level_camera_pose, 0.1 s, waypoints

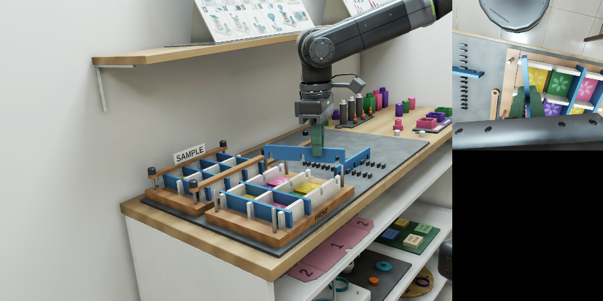R 179 286 851, 1 100 0, -46 1 -89, 7. Base. Camera 414, -3 30 95, 100 9 0
R545571463501600500454501411007 B500500500

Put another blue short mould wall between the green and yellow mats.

R537575457500600500437500422000
